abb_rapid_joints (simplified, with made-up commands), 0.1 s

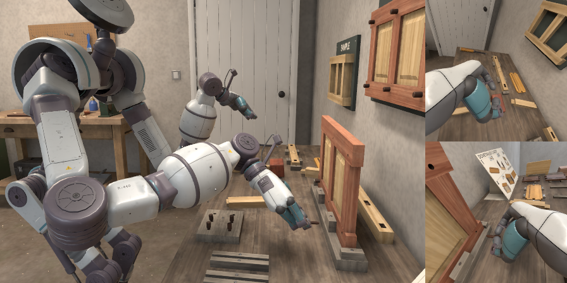R joints 71 44 -54 109 8 -97 143, 802 -285 82, 64 13 -75, 11 -99 -7, 0, tips 24 42 134, 27 69 136, 9 56 79. L joints 49 5 -2 139 -28 -115 89, 646 302 259, 73 -13 -68, -2 -98 18, 12, tips 24 -35 133, 26 -81 136, 9 -54 93. Torso joints 413. Base. Camera 709 -1045 466, -18 96 -22, 98 18 -2
T_ROB_R: MoveAbsJ [70.6,44.1,-53.5,109.2,8.2,-97.3,143.4], v10, fine, tool0;
T_ROB_R: g_MoveTo 0.0;
T_ROB_R: Set_thumb [24.2,42.4,133.6];
T_ROB_R: Set_index [27.1,69.3,136.1];
T_ROB_R: Set_middle [8.9,56.2,78.9];
T_ROB_L: MoveAbsJ [49.1,4.9,-1.8,138.6,-28.0,-115.1,89.0], v10, fine, tool0;
T_ROB_L: g_MoveTo 11.8;
T_ROB_L: Set_thumb [24.1,-35.2,133.1];
T_ROB_L: Set_index [25.8,-80.6,135.5];
T_ROB_L: Set_middle [8.6,-54.2,92.9];
Set_torso [413.2];
Set_base [0.0,0.0,0.0];

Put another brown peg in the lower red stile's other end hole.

T_ROB_R: MoveAbsJ [69.6,42.6,-52.0,105.8,7.9,-95.3,149.0], v150, fine, tool0;
T_ROB_R: Set_thumb [25.0,53.4,128.5];
T_ROB_R: Set_index [29.1,58.4,130.0];
T_ROB_R: Set_middle [8.9,55.8,79.4];
T_ROB_L: MoveAbsJ [49.2,4.9,-1.8,138.6,-28.0,-115.2,89.0], v10, fine, tool0;
T_ROB_L: g_MoveTo 11.6;
T_ROB_L: Set_thumb [24.6,-35.7,132.8];
T_ROB_L: Set_index [25.6,-80.9,136.1];
T_ROB_L: Set_middle [8.6,-54.4,92.2];
Set_base [0.2,0.0,0.0];
